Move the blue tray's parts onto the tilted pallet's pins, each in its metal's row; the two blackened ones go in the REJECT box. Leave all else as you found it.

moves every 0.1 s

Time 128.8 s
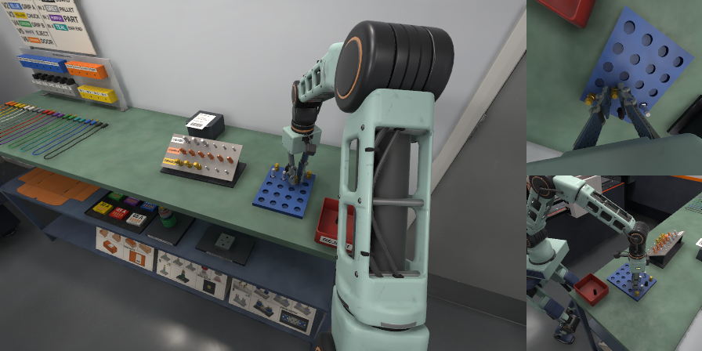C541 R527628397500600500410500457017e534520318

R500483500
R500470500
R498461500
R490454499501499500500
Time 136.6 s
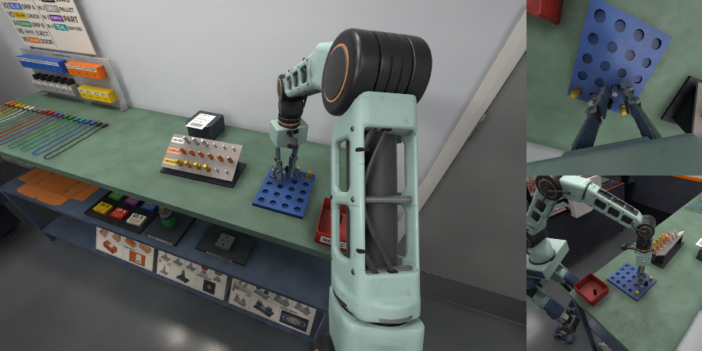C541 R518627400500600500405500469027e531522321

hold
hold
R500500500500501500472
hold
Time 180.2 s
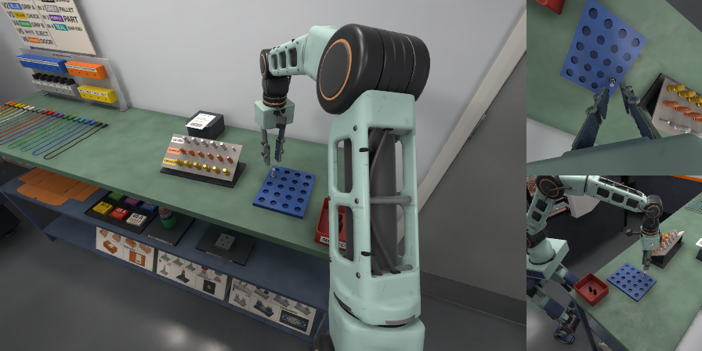C541 R508614403500600500410500456027e529521320

R504516501
R501508500
hold
hold
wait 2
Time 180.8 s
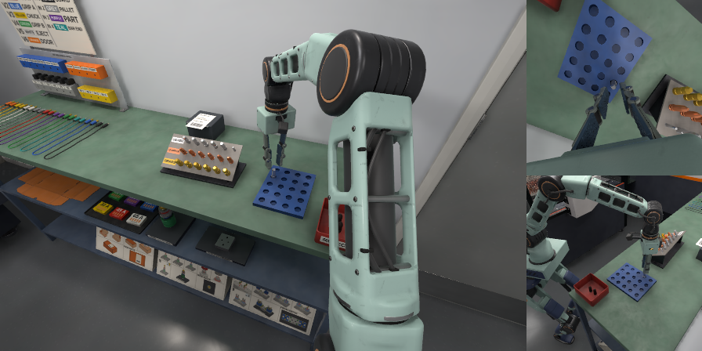C541 R509617404500600500410500456027e530523322

R501504501500501500500
R502510501
R502515501499501500500
R501517500
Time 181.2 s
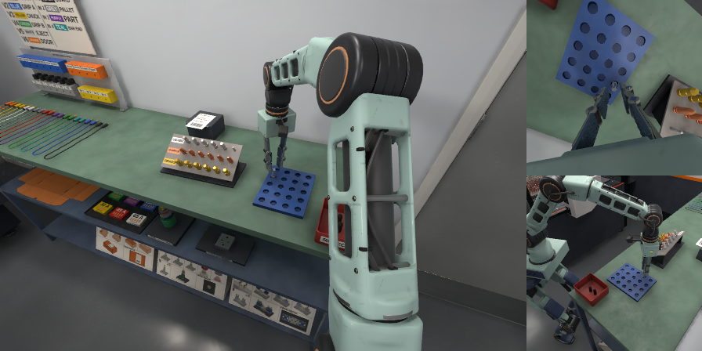C541 R509621404500600500410500457027e530524323

R500516500
R500514500
R500510500
R500507500
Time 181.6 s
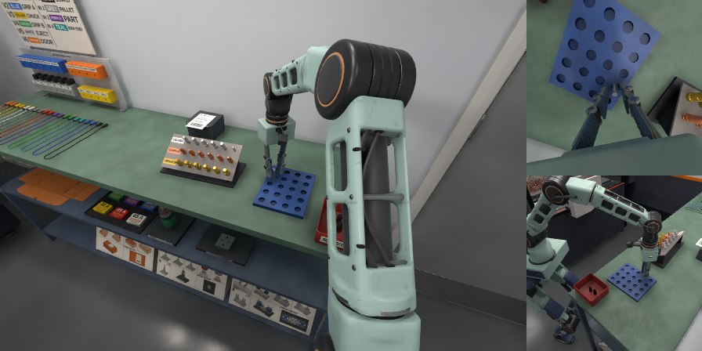C541 R509627404500600499409499458027e530526325

R500504500
hold
R500500500
R500499500500500500473
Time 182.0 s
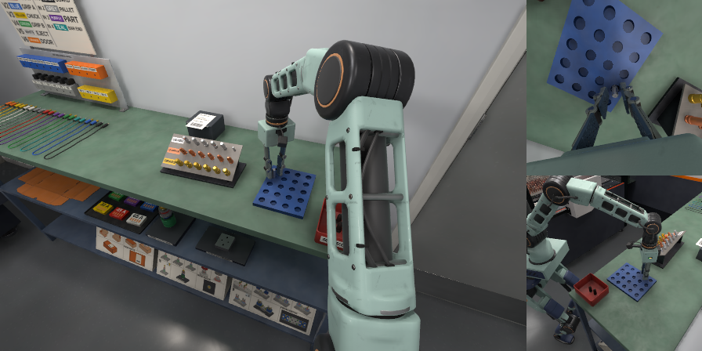C541 R509628404500600499410500457027e530526325

hold
R500500500
hold
hold
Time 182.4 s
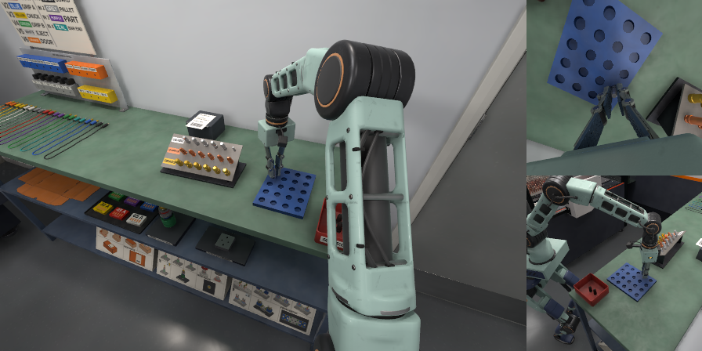C541 R509627404500600499409500457012e530526325

hold
R500494500
R500485500
R500471500
R499461500501500499500
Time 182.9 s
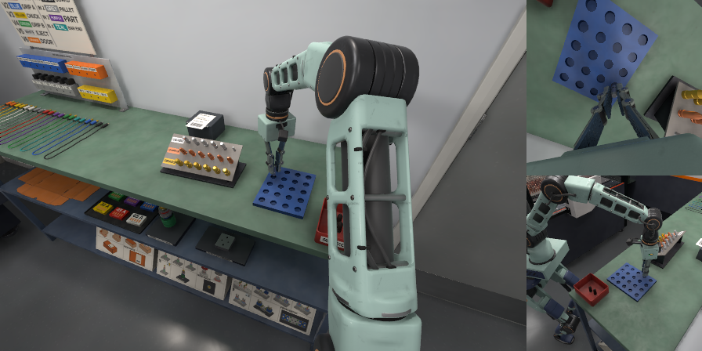C541 R509621404500600500410500457012e530524323

R495455500505498498500
R488455500509496496500
R478460500512495495500
R471470501514495494500
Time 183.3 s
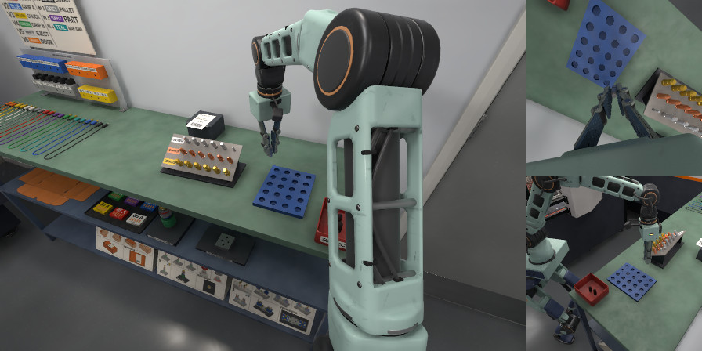C541 R506604404504599510411508454012e526516313

R465481501515494493500
R460487500516494493500
R457492500516494494500
R458495501515494495500
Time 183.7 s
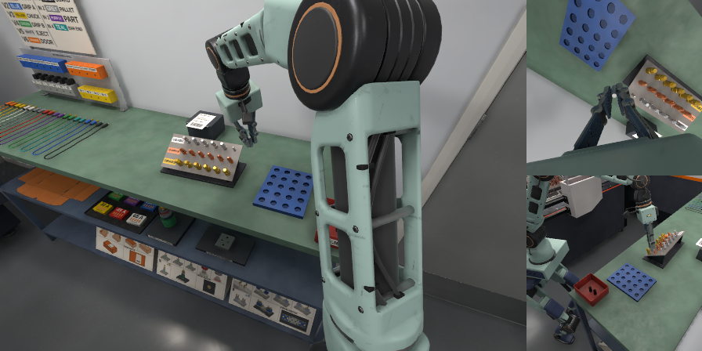C541 R487596404512593536418529451012e518511303

R462500503512495495500
R466503504509496496500
R477506505506498498500
R489507505
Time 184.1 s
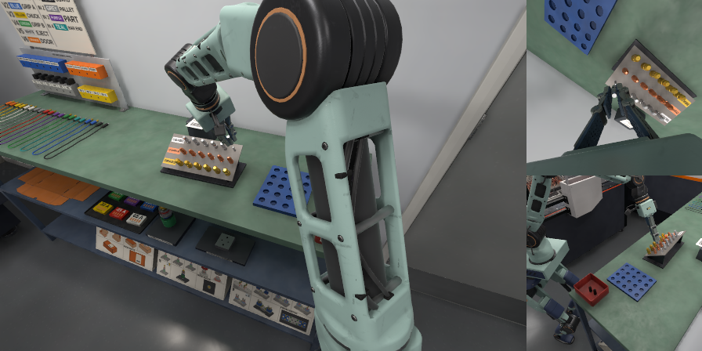C541 R474596405514586548423540451012e511512302

R496506503
hold
R500500500
hold
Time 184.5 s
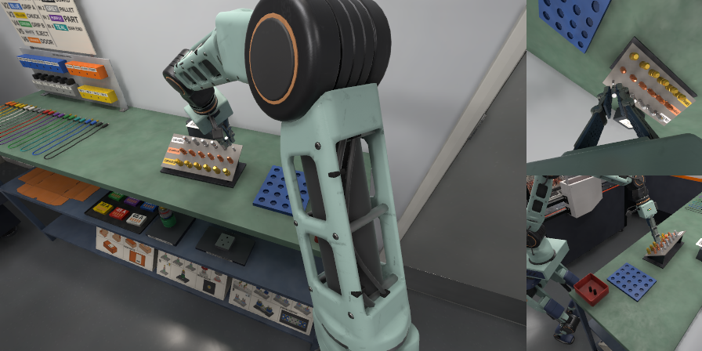C541 R472598406514586550423541451012e510512303

hold
hold
R502506504
R504511507499501499500
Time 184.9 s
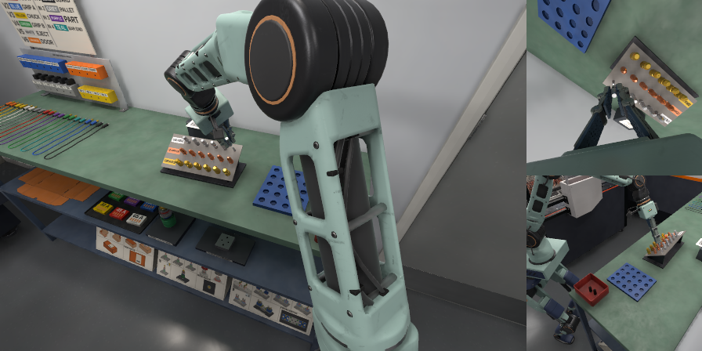C541 R473600408515586549423541451012e510513304

R504512507
R503509505500500500500
R502507504
R501508505
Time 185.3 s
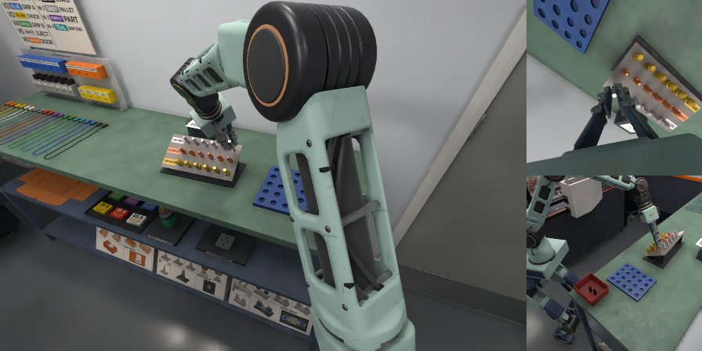C541 R473604410515586549423541451012e510515307

R501510506
R502512507
R502510506
R501507504
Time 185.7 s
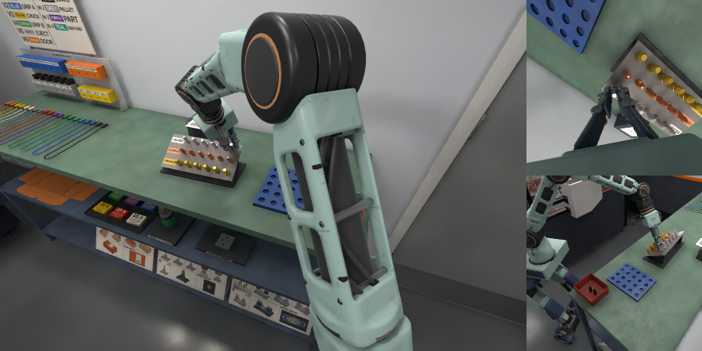C541 R474608412515586549423541451012e509517309

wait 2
R500500500
hold
R500500500500500500515
hold
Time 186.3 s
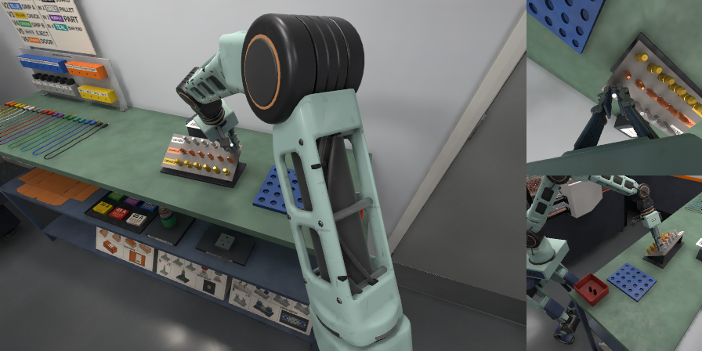C541 R474609413515586549423541451013e509517310

hold
hold
hold
hold
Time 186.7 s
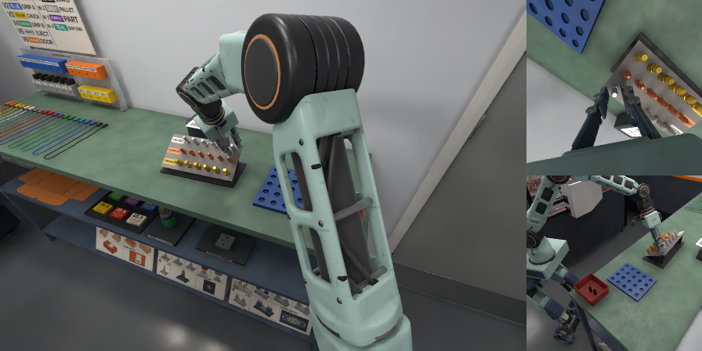C541 R474609413515586549423541451027e509517310

R499495498
R498490494
R497481488
R495472484500500500540
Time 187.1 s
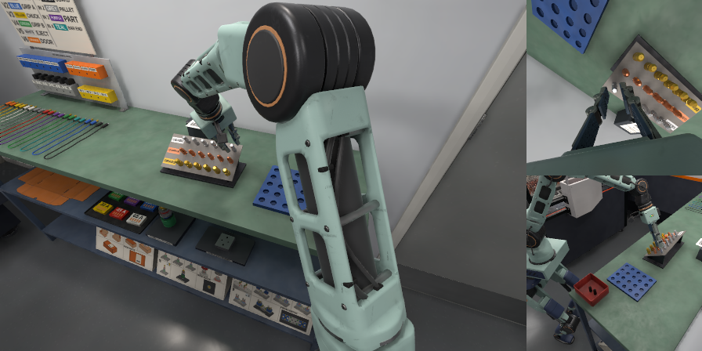C541 R473602409515586549423541451027e509515307

R495464484500500500540
R496461486500500500540
R498464491499500500540
R499469497499500500540
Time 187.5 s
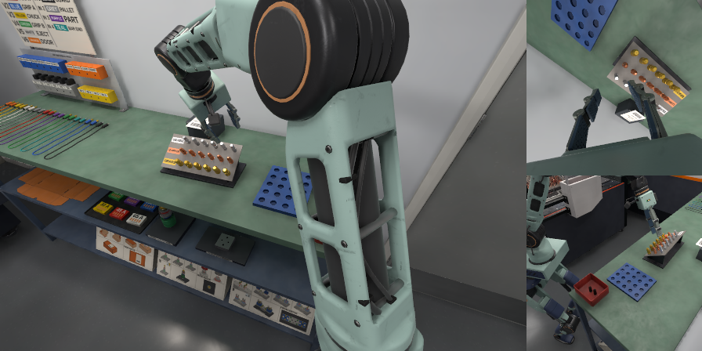C541 R472588404515586549423541451062e512510300

R500478501500500500540
R500486501500500500540
R500493500500500500540
R500498500500500500533
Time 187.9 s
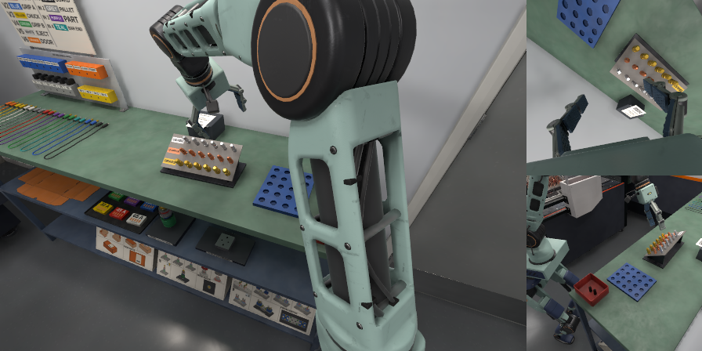C541 R472581404514586549423541451126e512510299

hold
hold
hold
hold
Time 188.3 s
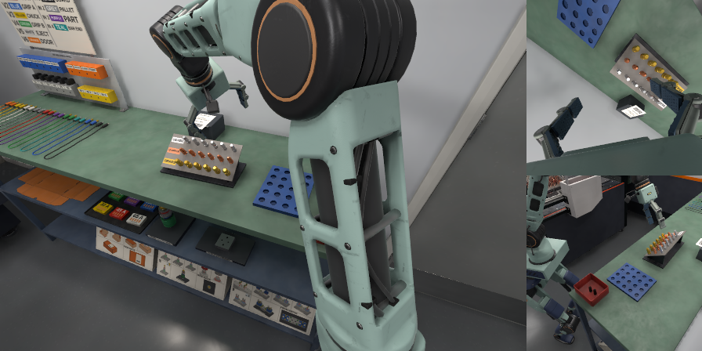C541 R472581404514586549423541451138e512510299

hold
hold
hold
hold
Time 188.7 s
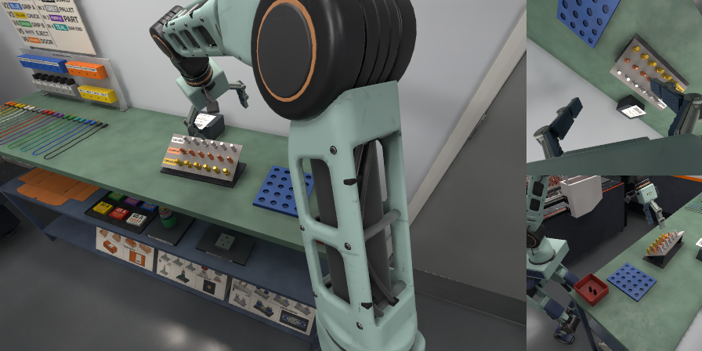C541 R472581404514586549423541451138e512510299

done
